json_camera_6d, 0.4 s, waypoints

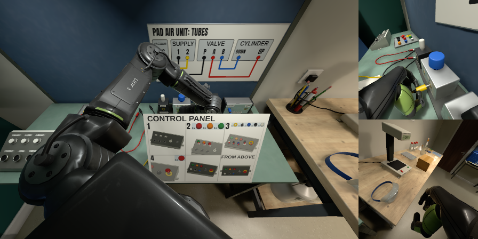R 603 226 134, -6 39 92, 98 -13 12, 11, tips 17 28 106, 17 66 107, 6 44 74, -10 40 66, -21 39 60. L 35 -30 698, -1 23 97, 100 -1 1, 1, tips 18 -34 106, 18 -57 109, 7 -45 63, -10 -43 56, -22 -42 51. Base. Head 35 50. Camera 558, 0 -64 -77
{"right": {"position": [0.603, 0.226, 0.134], "rotation": [-0.167, -0.910, 0.380, 0.984, -0.130, 0.122], "gripper": 0.011, "thumb": [0.017, 0.028, 0.106], "index": [0.017, 0.066, 0.107], "middle": [0.006, 0.044, 0.074], "ring": [-0.010, 0.040, 0.066], "little": [-0.021, 0.039, 0.060]}, "left": {"position": [0.035, -0.030, 0.698], "rotation": [-0.010, -0.973, 0.232, 1.000, -0.008, 0.012], "gripper": 0.001, "thumb": [0.018, -0.034, 0.106], "index": [0.018, -0.057, 0.109], "middle": [0.007, -0.045, 0.063], "ring": [-0.010, -0.043, 0.056], "little": [-0.022, -0.042, 0.051]}, "base": [0.000, 0.000, 0.000], "head": [0.609, 0.878]}

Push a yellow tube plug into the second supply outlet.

{"right": {"position": [0.603, 0.226, 0.134], "rotation": [-0.167, -0.910, 0.380, 0.984, -0.130, 0.121], "gripper": 0.012, "thumb": [0.017, 0.028, 0.107], "index": [0.017, 0.066, 0.107], "middle": [0.006, 0.044, 0.074], "ring": [-0.010, 0.040, 0.066], "little": [-0.021, 0.039, 0.060]}, "left": {"position": [0.036, -0.036, 0.702], "rotation": [-0.022, -0.965, 0.260, 1.000, -0.018, 0.019], "gripper": 0.000, "thumb": [0.021, -0.055, 0.093], "index": [0.023, -0.036, 0.093], "middle": [0.007, -0.045, 0.063], "ring": [-0.011, -0.043, 0.055], "little": [-0.021, -0.041, 0.051]}, "base": [0.000, 0.000, 0.000], "head": [0.608, 0.877]}
